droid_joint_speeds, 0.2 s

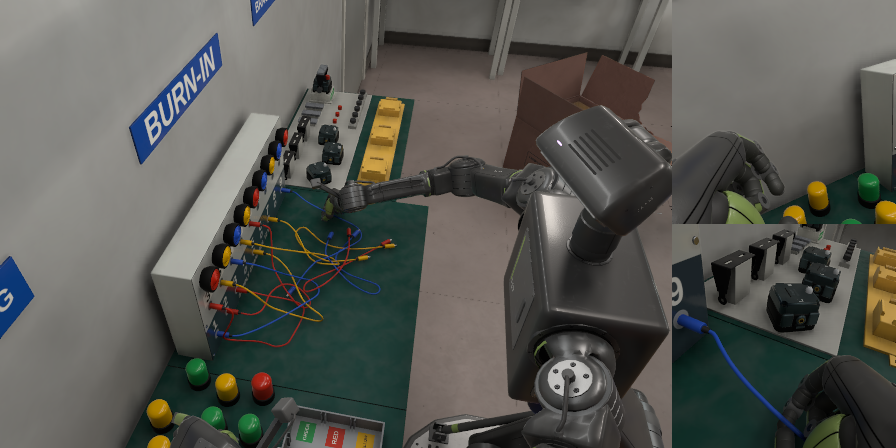R joints 39 53 -50 81 18 -74 125, 562 -486 8, 44 2 -90, 6 -100 1, 0, tips 17 42 107, 19 51 108, 7 45 62, -10 43 56, -22 41 51. L joints 60 72 -56 97 95 -36 17, 563 302 238, 23 -51 -83, -95 8 -31, 10, tips 18 -30 106, 18 -65 108, 6 -44 74, -10 -40 67, -21 -39 59. Torso joints 402. Base. Camera 294 647 1030, 15 -73 -67, -98 -20 1

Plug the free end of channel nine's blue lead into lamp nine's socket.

[-0.19, 0.34, -0.08, 0.60, 0.07, -0.18, 0.31, 0.99, 0.000, 0.000, 0.000, 0.000, 0.000, 0.000, 0.000, 0.000, 0.000, 0.000, 0.000, 0.000, 0.000, 0.000, 0.000, -0.01, -0.01, -0.01, -0.01, 0.00, 0.02, -0.01, 0.90, 0.000, 0.000, 0.000, 0.000, 0.000, 0.000, 0.000, 0.000, 0.000, 0.000, 0.000, 0.000, 0.000, 0.000, 0.000, 0.007, 0.000, 0.000, 0.00]
